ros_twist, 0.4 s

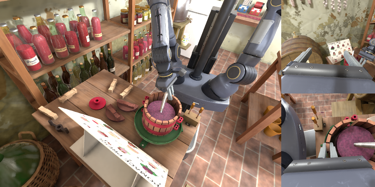R 325 -85 920, 6 43 -90, 99 -14 0, 11. L 331 278 1200, 82 -57 -7, -57 -81 -14, 110. Base. Camera 850 -43 1439, -64 -26 -72, -44 89 7

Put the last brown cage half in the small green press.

right_twist: {linear: {x: 0.041, y: -0.006, z: -0.003}, angular: {x: 0.02, y: 0.00, z: -0.01}}
right_gripper: {position: 0.000}
left_twist: {linear: {x: 0.001, y: 0.000, z: 0.000}, angular: {x: 0.00, y: 0.00, z: 0.00}}
left_gripper: {position: 0.110}
cmd_vel: {linear: {x: 0.000, y: 0.000}, angular: {z: 0.000}}
